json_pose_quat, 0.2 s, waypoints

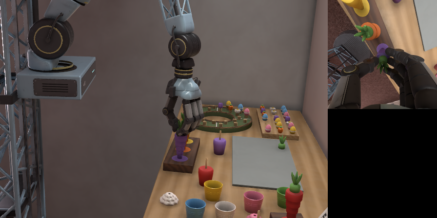R 503 -85 143, 0 0 -100, 78 -63 0, 20, tips 0 -21 175, 30 16 176, 0 23 179, -30 14 176. Base. Camera 416 -1494 636, 2 96 -29, 100 -1 3
{"arm": {"position": [0.503, -0.085, 0.143], "rotation": [0.000, -0.902, -0.431, 0.000], "gripper": 0.020, "thumb": [0.000, -0.021, 0.175], "index": [0.030, 0.016, 0.176], "middle": [0.000, 0.023, 0.179], "ring": [-0.030, 0.014, 0.176]}, "base": [0.000, 0.000, 0.000]}

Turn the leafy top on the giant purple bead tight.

{"arm": {"position": [0.505, -0.084, 0.143], "rotation": [0.000, -0.912, -0.411, -0.001], "gripper": 0.005, "thumb": [0.000, -0.001, 0.167], "index": [0.030, 0.009, 0.174], "middle": [0.000, 0.006, 0.173], "ring": [-0.030, 0.008, 0.174]}}
